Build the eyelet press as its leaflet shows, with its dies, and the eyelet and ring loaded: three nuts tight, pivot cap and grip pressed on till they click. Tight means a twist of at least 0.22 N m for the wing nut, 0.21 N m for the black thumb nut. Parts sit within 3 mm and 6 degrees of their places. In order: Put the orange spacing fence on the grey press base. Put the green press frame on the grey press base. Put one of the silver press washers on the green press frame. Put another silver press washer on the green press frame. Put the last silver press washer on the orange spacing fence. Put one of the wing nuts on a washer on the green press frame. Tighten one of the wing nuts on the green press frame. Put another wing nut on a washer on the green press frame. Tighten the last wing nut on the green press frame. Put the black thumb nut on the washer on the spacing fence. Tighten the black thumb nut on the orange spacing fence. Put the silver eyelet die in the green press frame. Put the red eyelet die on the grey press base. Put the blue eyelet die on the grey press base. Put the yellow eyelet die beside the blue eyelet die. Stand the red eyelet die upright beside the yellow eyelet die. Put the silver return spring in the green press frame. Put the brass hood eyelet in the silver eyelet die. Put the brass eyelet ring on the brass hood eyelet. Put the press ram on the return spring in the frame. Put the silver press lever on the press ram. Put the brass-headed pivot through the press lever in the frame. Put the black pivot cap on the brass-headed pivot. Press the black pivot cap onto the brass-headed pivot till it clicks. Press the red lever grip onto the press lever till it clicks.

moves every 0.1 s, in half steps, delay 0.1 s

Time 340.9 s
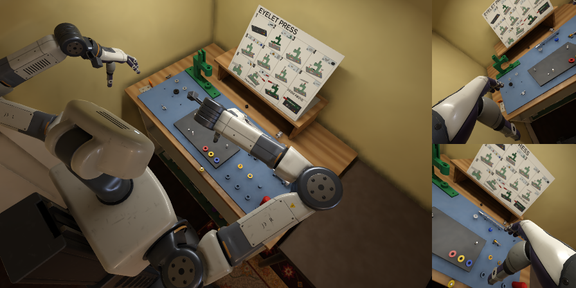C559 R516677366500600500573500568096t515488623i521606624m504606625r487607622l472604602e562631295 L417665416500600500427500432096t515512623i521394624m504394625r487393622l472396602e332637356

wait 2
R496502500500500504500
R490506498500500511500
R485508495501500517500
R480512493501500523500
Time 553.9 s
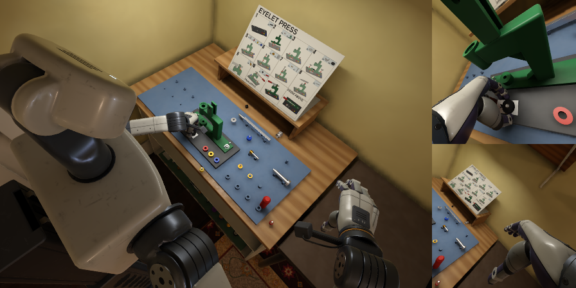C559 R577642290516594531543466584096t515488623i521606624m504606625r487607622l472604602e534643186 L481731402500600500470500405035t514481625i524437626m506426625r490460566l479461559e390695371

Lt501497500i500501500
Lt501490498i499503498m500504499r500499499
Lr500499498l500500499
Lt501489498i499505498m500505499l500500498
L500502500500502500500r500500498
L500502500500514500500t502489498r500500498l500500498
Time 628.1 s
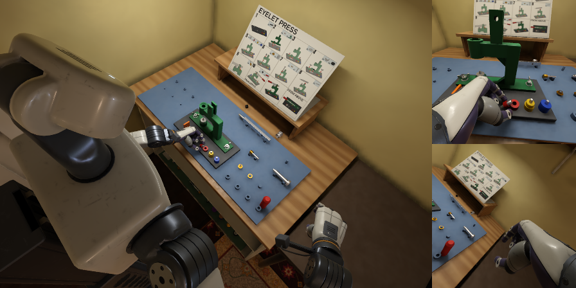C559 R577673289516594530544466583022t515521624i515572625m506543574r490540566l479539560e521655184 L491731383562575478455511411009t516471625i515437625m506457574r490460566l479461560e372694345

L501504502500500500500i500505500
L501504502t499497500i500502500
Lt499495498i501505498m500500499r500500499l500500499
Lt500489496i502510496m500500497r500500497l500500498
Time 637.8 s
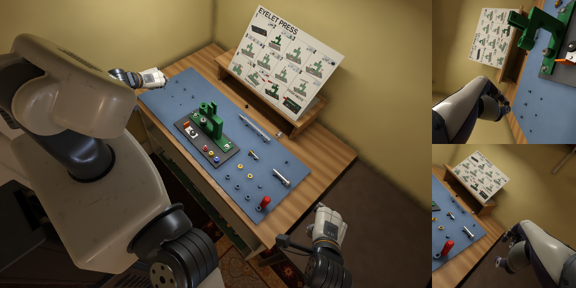C559 R577673289515594530544466583022t515521624i515572625m506543574r490540566l479539560e521655184 L447693435511583555406528478000t515462625i517450625m506456573r490459564l479460558e345661367

L512396497465492484500
L518386497469494483500
L520384491473496483500e507462547
L521388482476500484500e510462544
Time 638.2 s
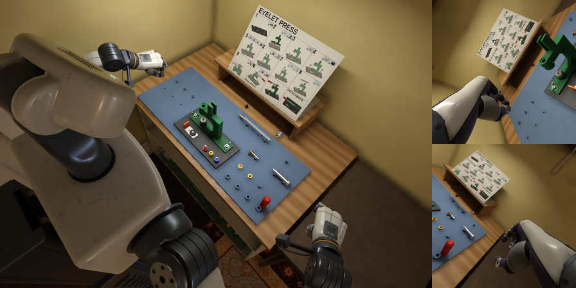C559 R577673289515594530544466583022t515521624i515572625m506543574r490540566l479539560e521655184 L450673433518592535411531466000t515462625i517450625m506456573r490459564l479460558e345654376

L520394474477502486500e508464538
L515406470480504489500e509468531
L513422469483504490500e506472525
L509436470486506493500e507476521
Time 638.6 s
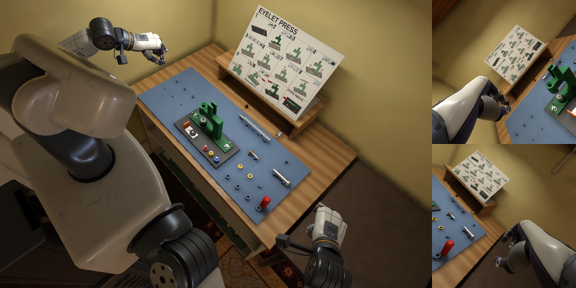C559 R577673289515594530544466583022t515521624i515572625m506543574r490540566l479539560e521655184 L453653428527594521413534463000t515462625i517450625m506456573r490459564l479460558e347647383

L508450473489506494500e504482516
L505462481492504497500i500498500
L503480488
L502492495497502499500
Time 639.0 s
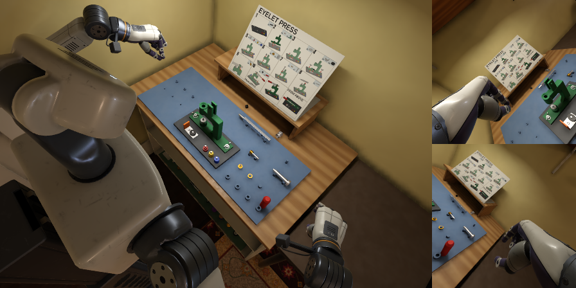C559 R577673289515594530544466583022t515521624i515572625m506543574r490540566l479539560e521655184 L455644422531594514413534463000t515462625i517450625m506456573r490459564l479460558e347643387

hold
L498500501
Li500498500
hold
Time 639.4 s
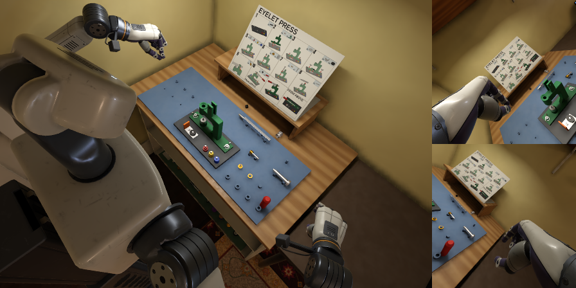C559 R577673289515594530544466583022t515521624i515572625m506543574r490540566l479539560e521655184 L455644422532594513413534464000t515462625i518450625m506456573r490459564l479460558e348643387

hold
Lt500498499i500496501
Lt500507501i499485503
Lt499526503i497467504
Lt500540501i498456501m500500501r500500501
Lt501541497i499459497l500500501
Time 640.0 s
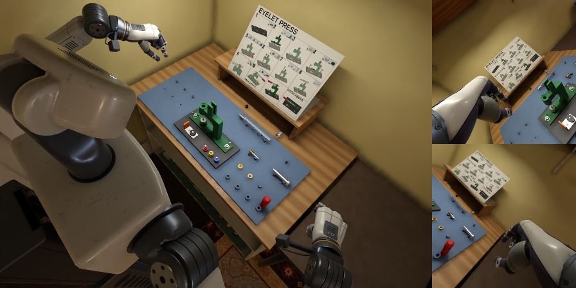C559 R577673289515594530544466583022t515521624i515572625m506543574r490540566l479539560e521655184 L455643422532594513413534464018t514477627i516431629m506456573r490459564l479460558e348643387

Lt501529495m500500501r500500502
Li500484496
Li500491497
hold
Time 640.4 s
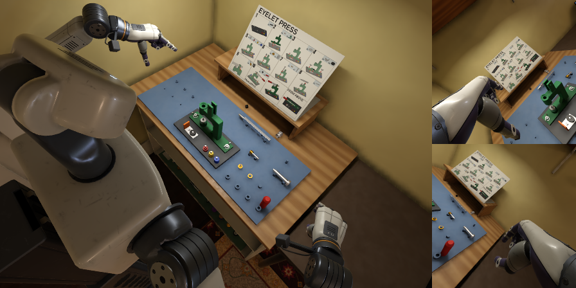C559 R577673289515594530544466583022t515521624i515572625m506543574r490540566l479539560e521655184 L455643422532594513413534464070t515512623i516397625m506456574r490459566l478460559e348643387

hold
hold
L502502499t500499500i499501500
L505518496
L509538490
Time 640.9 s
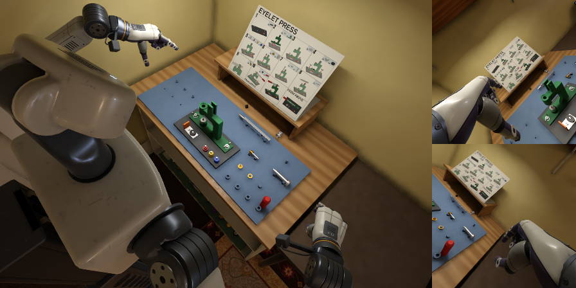C559 R577673289515594530544466583022t515521624i515572625m506543574r490540566l479539560e521655184 L455644422532594513413534464072t515512623i515394623m506456574r490459566l478460559e348643387

L514564483
L519582479
L522598475e490506481
L523606473
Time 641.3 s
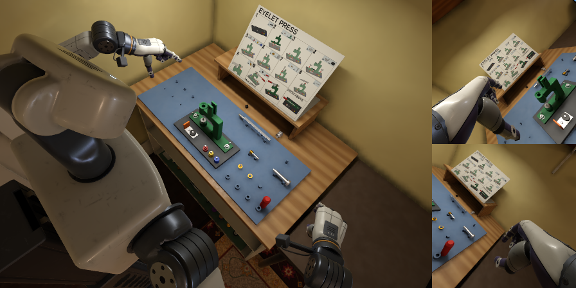C559 R577673289515594530544466583022t515521624i515572625m506543574r490540566l479539560e521655184 L458655419531594513413534464071t515512623i515395623m506456574r490459566l478460559e346645384

L524610470
L524606470
L521594474
L517576480
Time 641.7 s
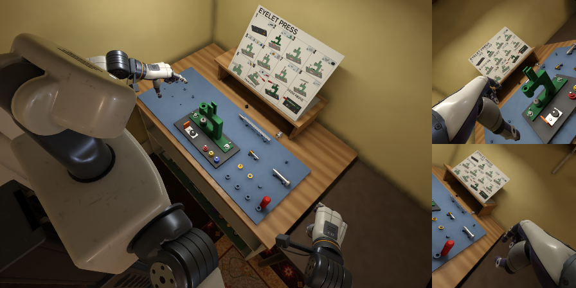C559 R577673289515594530544466583022t515521624i515572625m506543574r490540566l479539560e521655184 L463678413531594513413534464071t515512623i515395623m506456574r490459566l478460559e346647382

L511546489e508512503
hold
hold
hold
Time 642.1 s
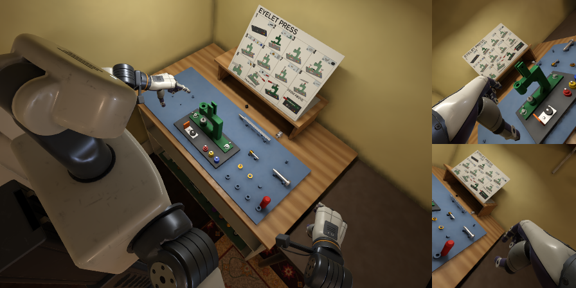C559 R577673289515594530544466583022t515521624i515572625m506543574r490540566l479539560e521655184 L465686411532594513413534464071t515512623i515395623m506456574r490459566l478460559e347649383

L500500500
hold
Le504522490
Le510548476
Le512566467
Le517570464
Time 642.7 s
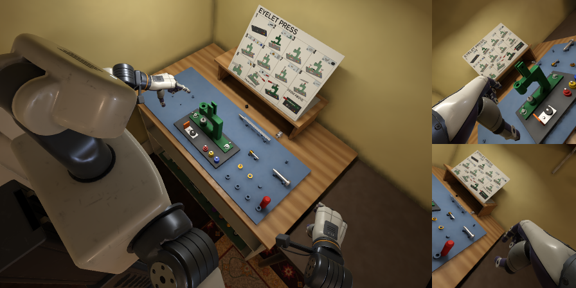C559 R577673289515594530544466583022t515521624i515572625m506543574r490540566l479539560e521655184 L465686411532594513413534464071t515512623i515395623m506456574r490459566l478460559e348653381

Le521568463
Le519550472
hold
hold
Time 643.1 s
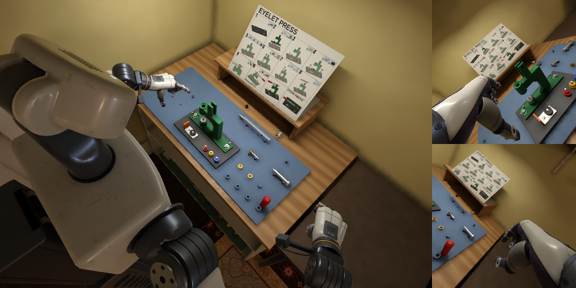C559 R577673289515594530544466583022t515521624i515572625m506543574r490540566l479539560e522655184 L465686411532594513413534464071t515512623i515395623m506456574r490459566l478460559e351666374

hold
hold
B500501502
B500504511
B500510526
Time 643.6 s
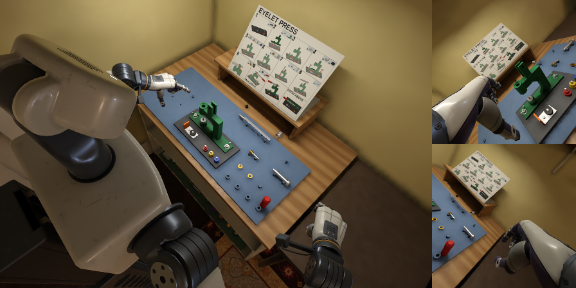C559 R577673290515594531543466583022t515521624i515572625m506543574r490540566l479539560e522655184 L464686411531594513413534463071t515512623i515395623m506456574r490459566l478460559e351667374

B501517542
B501522555
B502527565
B504529571
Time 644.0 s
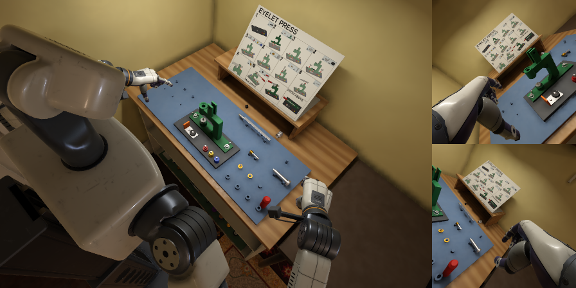C559 R570673314511594532532466588022t515521624i515572625m506543574r490540566l479539560e528655198 L443686419529594517419534452071t515512623i515395623m506456574r490459566l478460559e338666368

B505529573
B506527570
B507524562
B507519552
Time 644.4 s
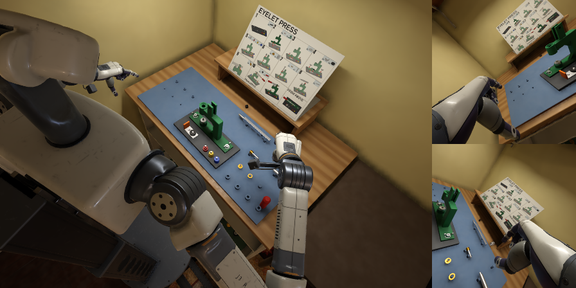C559 R554673350504594534513466593022t515521624i515572625m506543574r490540566l479539560e537655229 L408686428526594523431534437071t515512623i515395623m506456574r490459566l478460559e316666355

B505513537
B503508521
hold
hold
